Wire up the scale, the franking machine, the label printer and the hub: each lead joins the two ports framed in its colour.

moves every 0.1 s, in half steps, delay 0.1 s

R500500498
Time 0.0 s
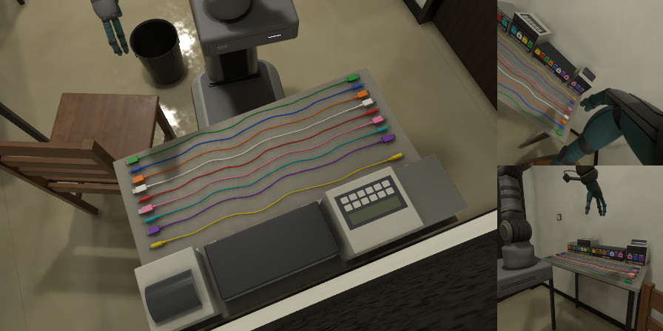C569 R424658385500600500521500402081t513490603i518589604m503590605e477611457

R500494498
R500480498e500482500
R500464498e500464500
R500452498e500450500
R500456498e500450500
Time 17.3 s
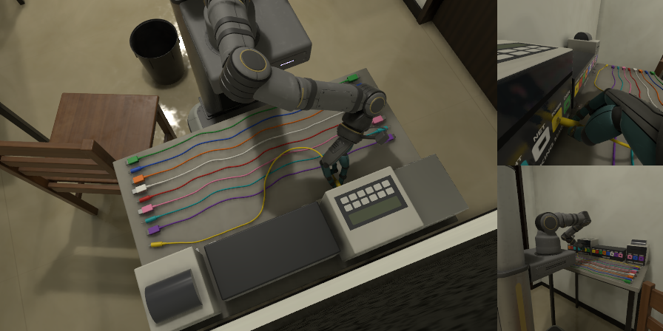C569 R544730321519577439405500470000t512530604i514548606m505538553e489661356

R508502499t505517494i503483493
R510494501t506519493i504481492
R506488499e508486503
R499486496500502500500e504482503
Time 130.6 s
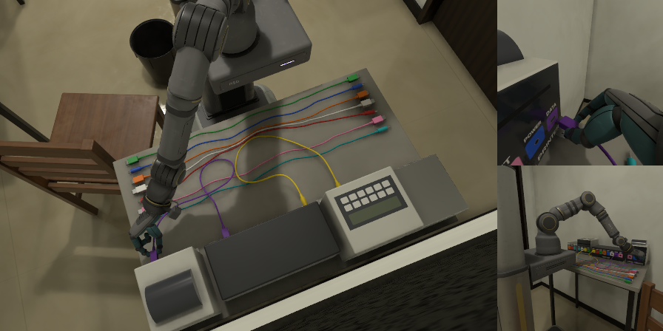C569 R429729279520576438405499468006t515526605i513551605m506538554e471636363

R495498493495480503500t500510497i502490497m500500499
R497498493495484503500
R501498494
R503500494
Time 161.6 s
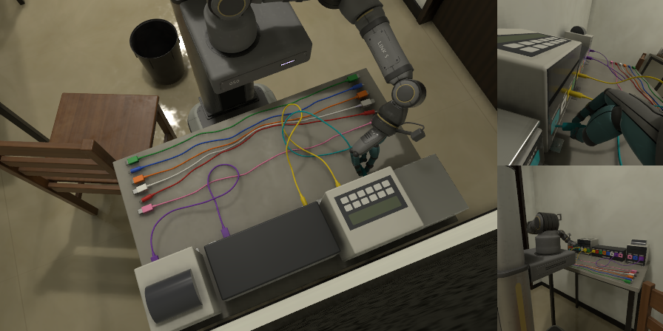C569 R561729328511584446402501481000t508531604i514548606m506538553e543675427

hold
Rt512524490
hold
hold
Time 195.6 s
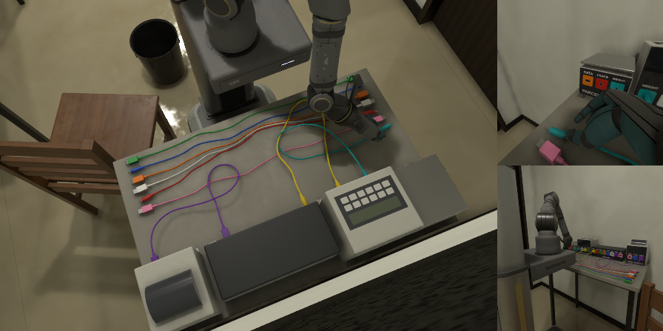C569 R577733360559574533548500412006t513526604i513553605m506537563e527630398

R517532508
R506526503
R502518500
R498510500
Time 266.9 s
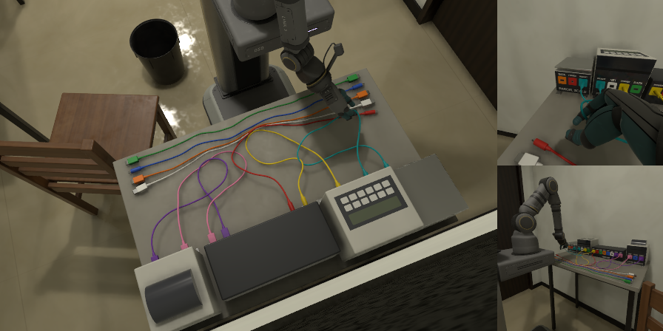C569 R556720369565575512518500402004t513526604i513549604m505536563e502613411

R492484503i499502500
R496492501
hold
Ri500499500
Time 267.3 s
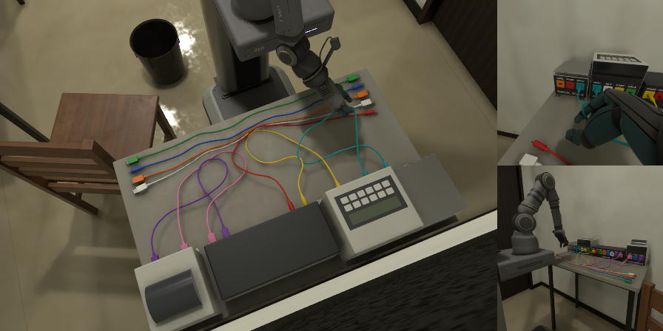C569 R554717370565575512518500402007t513526604i513553605m506537563e501611413

Rm500499499
Rt500496500i500503500
R499498496499500506500t500491500i500510500m499499499
R497498493498502514500t500486500i500517500
R494496487497502524500t500486500i500520499m499500500
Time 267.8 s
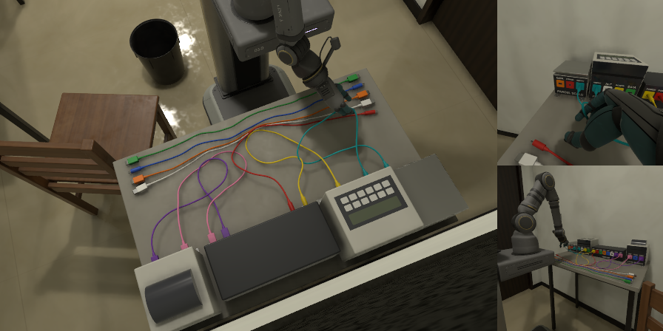C569 R554717369563577512518500402019t513518605i513563605m505536562e501611415

R492498483493502531500i500510500
R489496478492502539500i500501500m500500501
R489496476492502543500
R490496474491502545500
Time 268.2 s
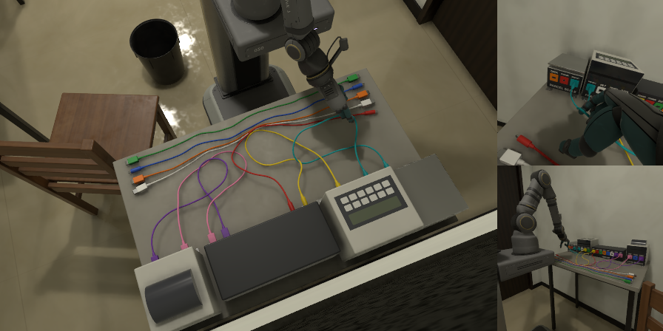C569 R551717366545589508517500401033t513509605i513571605m505536562e504608420

R489496476493504546500
R489498476493504546500
R489496478494502544500
R491498479495502538500
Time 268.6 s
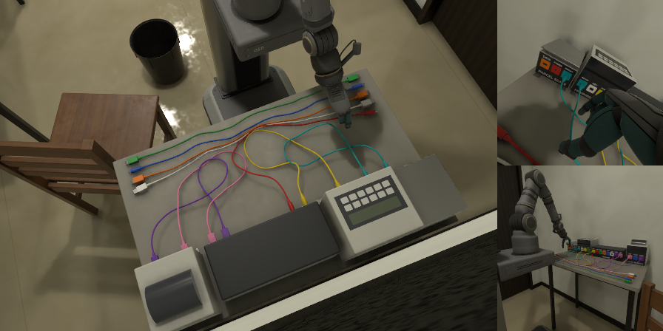C569 R549717362522597504515500401033t513508605i513571605m505536563e510608425

R493498481495502534500
R496496483494502525500
R498496488495500520500
R497496492
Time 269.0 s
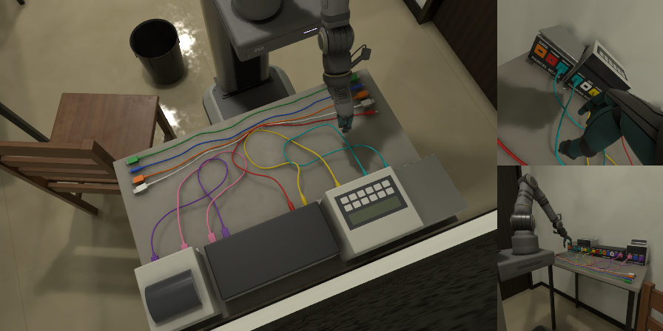C569 R548716359502600501514500401033t513508605i513571605m505536563e526611434

hold
hold
hold
hold
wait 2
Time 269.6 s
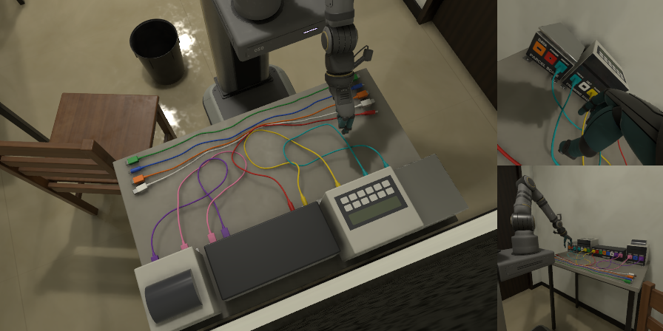C569 R547716358500600500514500401033t513508605i513571605m505536563e528612435

R496500499
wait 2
R500500498
hold
Rt500502500i500498500
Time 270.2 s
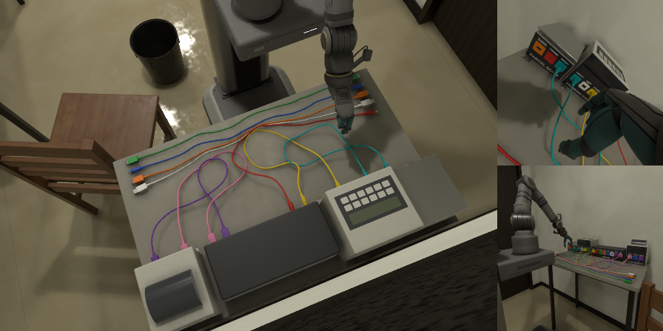C569 R547716358500600500514500401033t513508605i513571605m505536563e527612435

R501502504501500496500t500508500i500492500
R506502513502500488500t500513500i500487500
R513504522503500480500i500488500
R522504527504500472500t500511500i500489500
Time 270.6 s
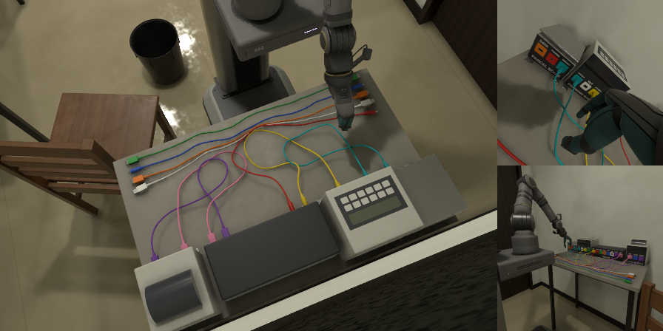C569 R548717360504600501514500401019t513517605i513561605m505536563e526611434

R530506533505500466500t500502499i500497499m500500499
R536504533506500460500t500499500i500499500m500501500
R539504536506500456500t500503500i500498500
R541506536507500454500t500503500i500497500
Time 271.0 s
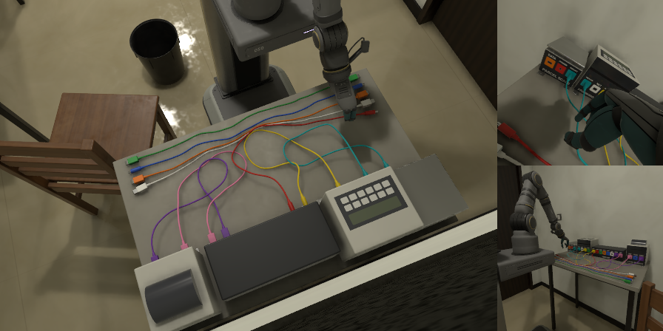C569 R555718366527596504514500401011t513522604i513555605m505537562e513608426

R540516534507500454500t500501500i500499500
R533530527507500454500t500501500
R519542521506498456500t500505499i500496499m500500499e492540418
R508552515508498461500t500501500i500501500m500499500e491552410
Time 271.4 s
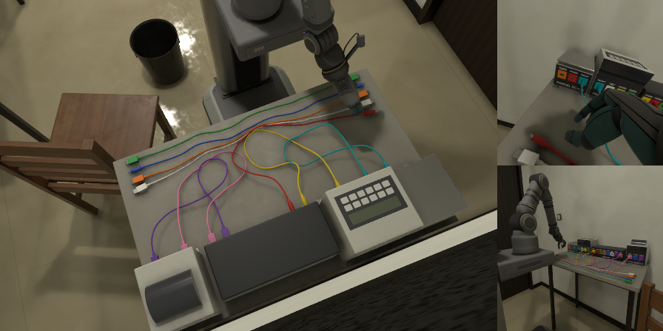C569 R562722372552585507514499401007t513525604i513553605m505537562e510612416

R498548514507500469500t500504499i500496499m500499499e491554420
R496542512504500474500t500499500i500502500m500500501
R497526508502500484500t500503499i500497499m500500499
Rt500506498i501494498m500500498
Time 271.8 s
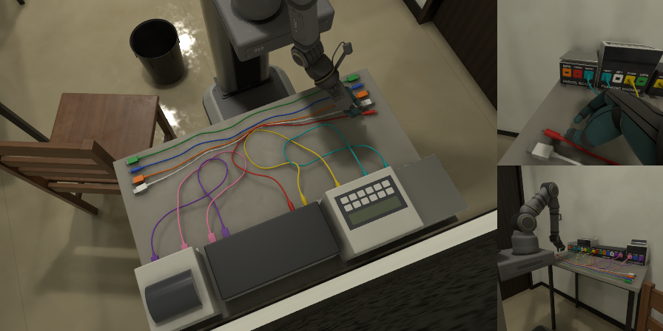C569 R562729374565576509514500401005t513527604i513552604m505536562e509619405

Rt500509498i501492498m500500497
R498500500m500500497
Rm500500497
Rt500491503i499507503m500500502
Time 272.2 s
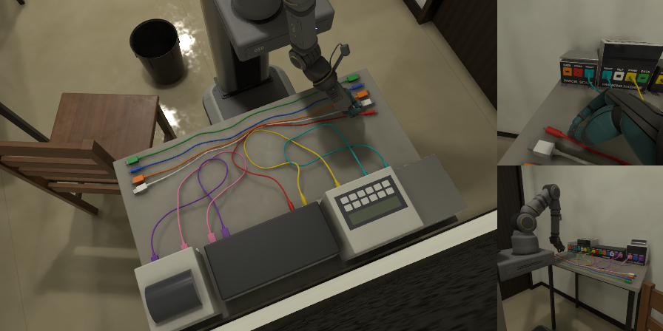C569 R562730374566574510514500401000t513535602i514545603m505537558e509621403

R508506499t500491502m500500504
R522514501i499506502
R536522501
R544528502
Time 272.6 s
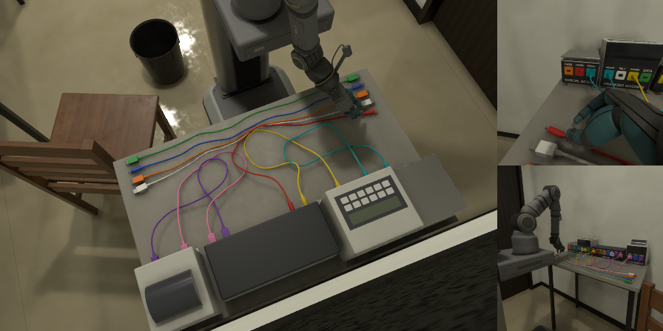C569 R565732374566575510515500401005t513526604i513552606m505536562e511623401

R536532501
R522534501
R510530501
R502522500
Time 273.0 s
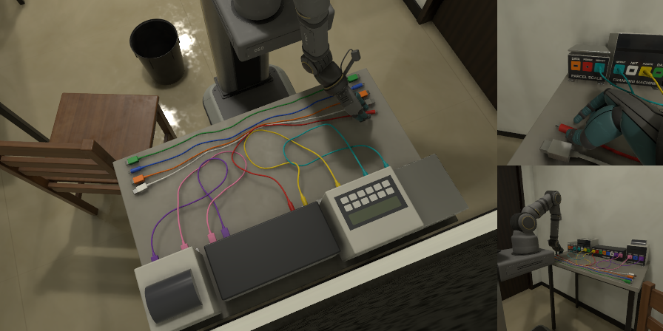C569 R570737375566575510515500401006t513526604i513553606m505536562e515627399

R500512500500498498500
hold
hold
Rt499501501i500498500
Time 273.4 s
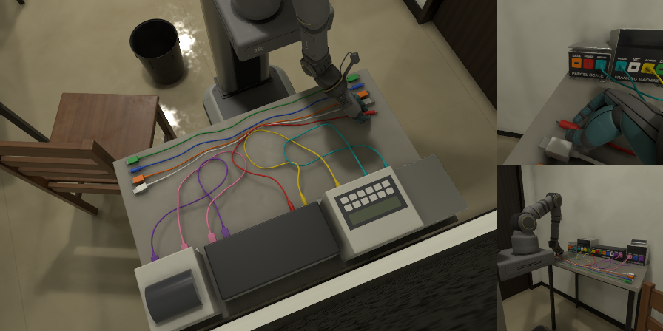C569 R570739375567574510515500401006t513526604i513552605m505536562e516630397

Rt499504500i500495500
Rt499505500
Rt499506500i501494500
Rt499502499i500497499
Rt500506497i501493497m500500499
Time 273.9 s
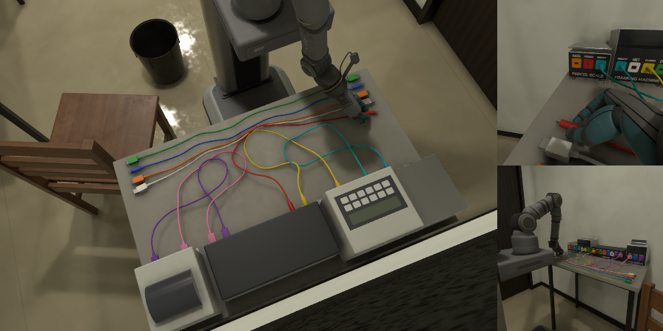C569 R570739375567574510515500401002t514528605i513549606m505536562e516630397

Rt500508497i502491496m500500497
Rt500509497
Rm500500497
Rm500500497
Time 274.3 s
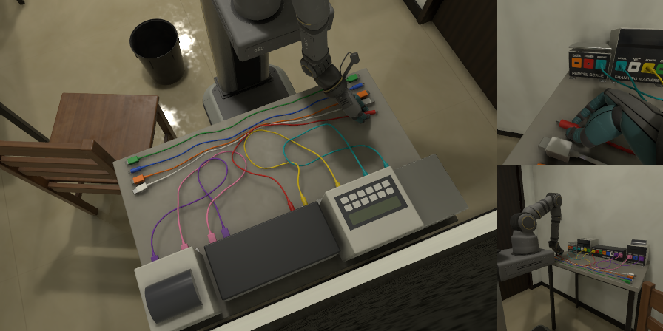C569 R570739375567574510515500401001t514528604i514548605m505537560e516630397

hold
hold
R498494500i500493498m500500497
R498486500
R497474504500496500500t500507498i500494498
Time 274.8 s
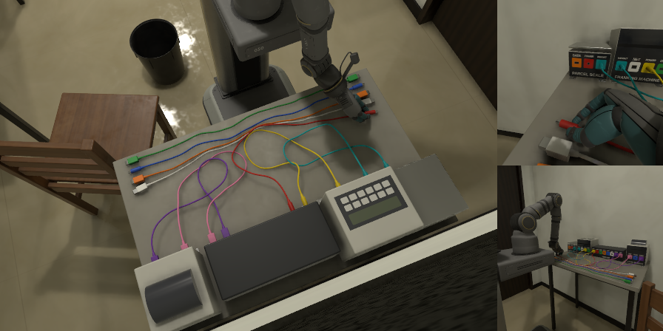C569 R570739375566574510515500401001t514528604i514548605m505537556e516630397

R496466512500492500500t501504499i501496499m500501499
R495472521500486500500m500500501
R492486529500480500500
R492496527500482500500t500504499m500500502
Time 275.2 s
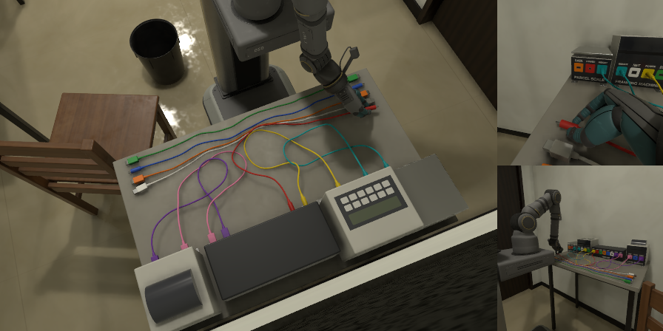C569 R570734377566574514521500402002t514528604i514549606m505537555e513625400

R493498519500486500500
R496498512500492500500
R499500506
hold
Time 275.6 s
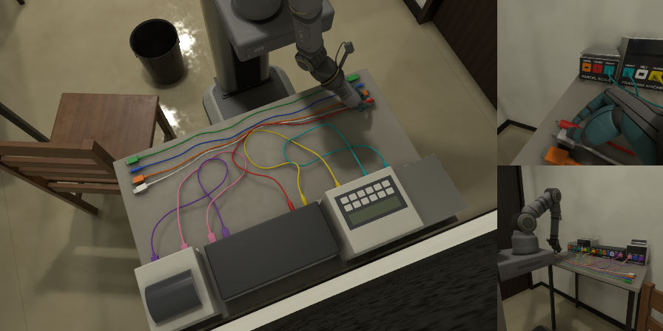C569 R569734381564574519529500404002t513528604i514549606m505537557e512625400

hold
hold
R497502506500504500500
R495506509500510500500
R495510509
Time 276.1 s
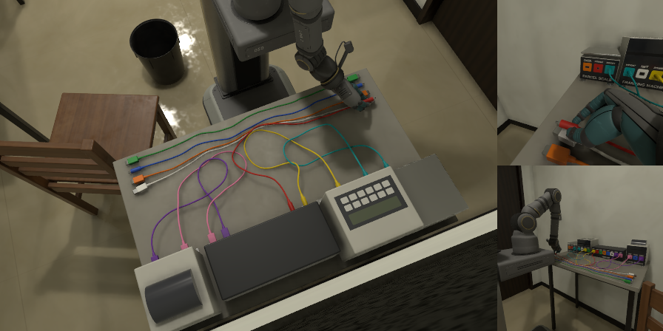C569 R568735382565574518527500404002t513528604i514549606m505537557e513625400

R497512506
R498514502
R498512500
hold
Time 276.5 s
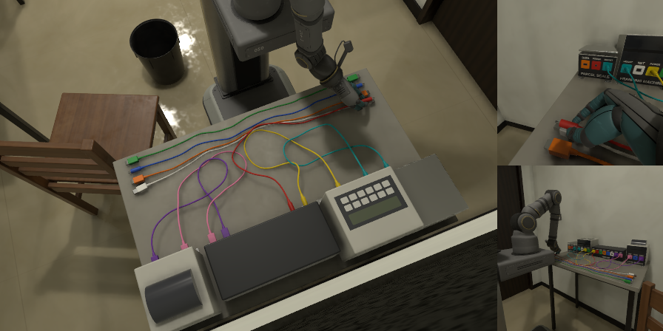C569 R568737383565574516525500403002t514528604i514549606m505537557e514627398

R500506500
hold
hold
R501492496500504500500t500507498i500493497
R503480490500508500500t501514496i502487495
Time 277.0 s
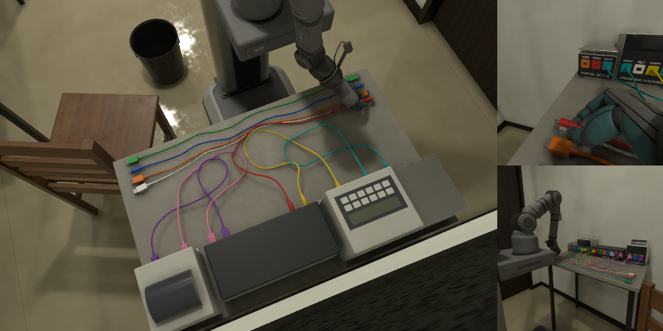C569 R568737383565574516524500403002t514528604i514548606m505537557e514627398

R509460481500516500500t502521492i504480491m500500499
R514446476500522500500t501515495i502486494m500500498
R516438470500532500500t500508497i501491497
R516438470500538502500m500500498
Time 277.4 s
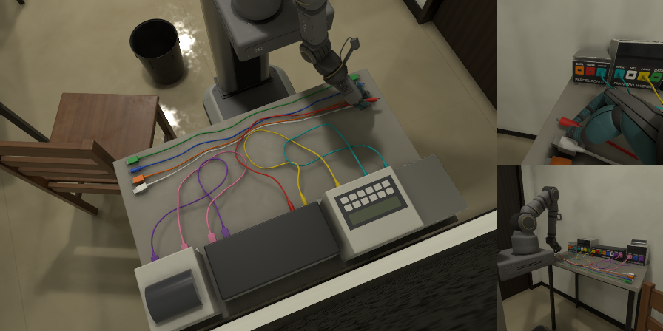C569 R570730379566574509514500401001t514529604i513548605m505537555e514623403

R512450469500542502500m500500498
R508466471500544502500
R506484471500546500500
R507494469500546500500
